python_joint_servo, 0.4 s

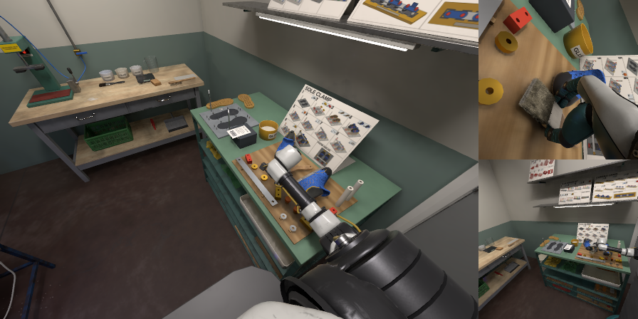R joints 5 33 92 0 -67 20, 449 -520 39, -10 -34 -93, 93 -36 3, 44, tips 15 14 124, 24 74 126, 6 72 125, -10 43 56, -22 42 51. Torso joints 415. Base. Head -30 45. Camera 64 -45 670, 61 -35 -71, -50 -87 0
arm.servo_j([0.089, 0.579, 1.602, 0.006, -1.169, 0.355])
arm.gripper.move(0.044)
arm.move_thumb(0.015, 0.014, 0.124)
arm.move_index(0.024, 0.074, 0.126)
arm.move_middle(0.006, 0.072, 0.125)
arm.move_ring(-0.010, 0.043, 0.056)
arm.move_little(-0.022, 0.042, 0.051)
torso.move(0.415)
base.move(0.000, 0.000, 0.000)
head.move(-0.524, 0.785)

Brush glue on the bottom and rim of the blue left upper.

arm.servo_j([0.091, 0.579, 1.602, 0.007, -1.171, 0.353])
arm.gripper.move(0.029)
arm.move_thumb(0.017, 0.046, 0.116)
arm.move_index(0.023, 0.057, 0.122)
arm.move_middle(0.005, 0.060, 0.121)
arm.move_ring(-0.010, 0.042, 0.056)
head.move(-0.522, 0.784)
